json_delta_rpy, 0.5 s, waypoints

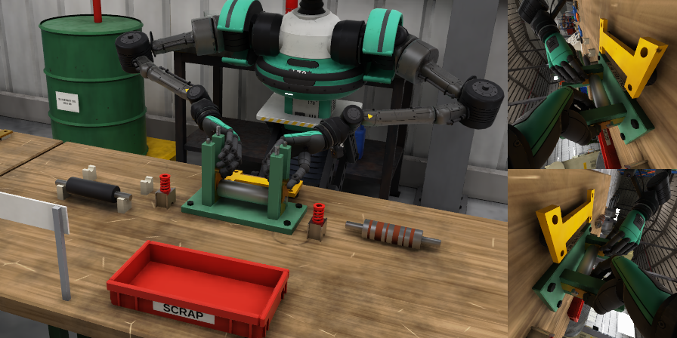R 526 -78 81, 87 3 -49, -2 100 2, 25, tips 15 28 124, 20 68 125, 5 68 125, -12 63 122, -27 65 109. L 527 80 83, 84 -2 -55, -4 100 -9, 24, tips 14 -28 124, 21 -67 125, 3 -67 125, -12 -61 122, -28 -62 109. Base. Camera 1677 409 637, -87 -30 -40, -34 94 3

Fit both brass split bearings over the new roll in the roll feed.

{"right": {"position": {"x": 1.0, "y": -1.1, "z": 5.7}, "rotation": {"roll": -0.4, "pitch": 0.3, "yaw": -0.1}, "grip": 0.31, "thumb": {"thumb_x": 0.0, "thumb_y": -3.1, "thumb_z": -0.2}, "index": {"index_x": -0.4, "index_y": 3.2, "index_z": 0.0}, "middle": {"middle_x": 0.6, "middle_y": 3.5, "middle_z": -0.1}, "ring": {"ring_x": 0.0, "ring_y": 3.5, "ring_z": 0.0}, "little": {"little_x": 0.0, "little_y": 3.5, "little_z": 0.0}}, "left": {"position": {"x": 0.0, "y": 0.7, "z": 8.7}, "rotation": {"roll": -0.4, "pitch": 0.5, "yaw": -0.5}, "grip": 0.30, "thumb": {"thumb_x": 0.3, "thumb_y": 3.1, "thumb_z": 0.4}, "index": {"index_x": 1.3, "index_y": -3.1, "index_z": 0.4}, "middle": {"middle_x": 0.3, "middle_y": -3.0, "middle_z": 0.4}, "ring": {"ring_x": 0.0, "ring_y": -3.5, "ring_z": 0.0}, "little": {"little_x": -0.7, "little_y": -2.9, "little_z": 0.0}}, "base": {"forward": -0.1, "left": 0.0, "turn_left": 0.0}}
